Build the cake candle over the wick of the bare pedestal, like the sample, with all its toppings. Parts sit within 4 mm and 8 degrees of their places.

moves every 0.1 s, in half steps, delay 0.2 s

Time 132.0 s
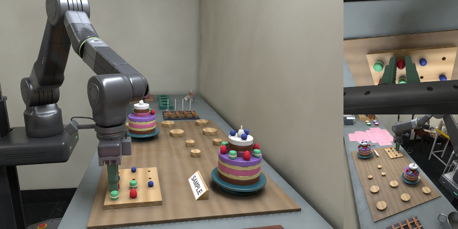C515 R468582392500600500486500599016e426473457

R498498502500500500494
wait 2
R499474504
R498448510
R497436536
R493438566
R493448584
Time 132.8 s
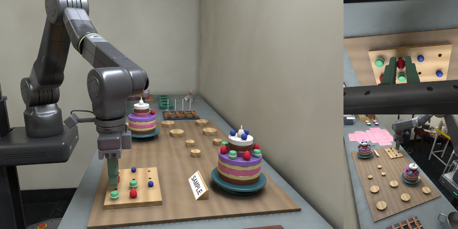C515 R468575394500600500486500599016e423467461

R494460593
R493470596
R492474598
R492476598
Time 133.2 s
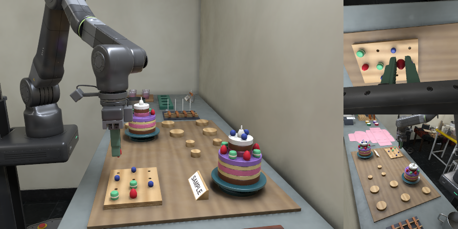C515 R467565412500600500486500599016e417456475

R492476598
R492476600
R492474600
R492474598
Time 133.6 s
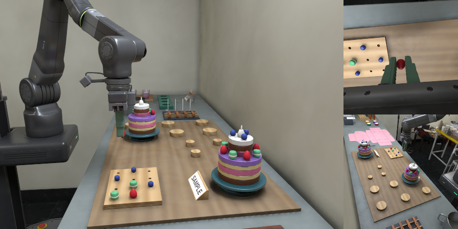C515 R466560434500600500486500599016e410448489

R492476598
R492476598
R492476598
R492476598
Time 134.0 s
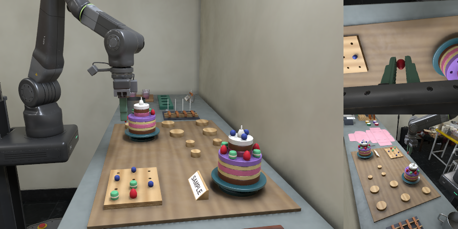C515 R465555456500600500486500599016e402442501

R492476598
R493480596
R492488592
R494498572
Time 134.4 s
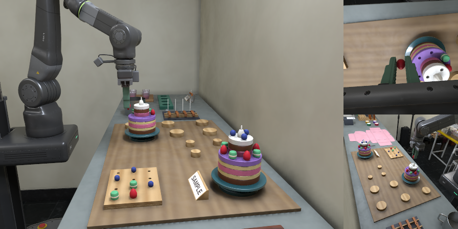C515 R463549480500600500486500599016e393438510

R496506548
R500508522
hold
R498500500
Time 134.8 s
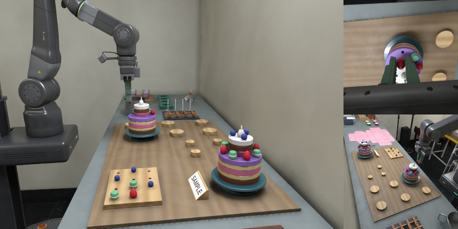C515 R462550491500600500486500599016e390438513

hold
hold
hold
R500500500
